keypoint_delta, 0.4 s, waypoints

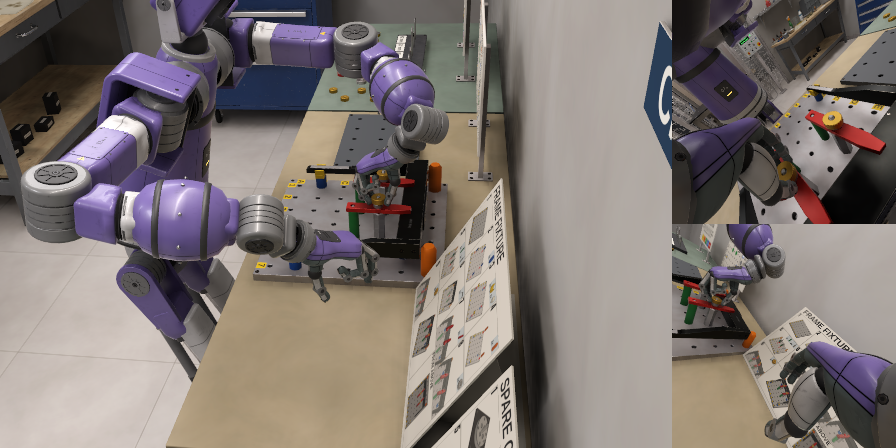R -27 760 969, 15 98 8, 88 -17 45, 62, tips 15 8 124, 23 85 125, 6 85 126, -10 41 66. L 44 817 1325, -1 100 -1, 90 1 -44, 22, tips 15 -27 124, 24 -64 125, 6 -64 125, -10 -43 56. Base. Camera 924, -3 55 83, 100 6 0

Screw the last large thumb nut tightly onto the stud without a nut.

R499500501505499501497500497t500500500i500500500m500500500r500500499 L500500499507499500499500504t500503501i500497500m500497501r500500500 B500500500
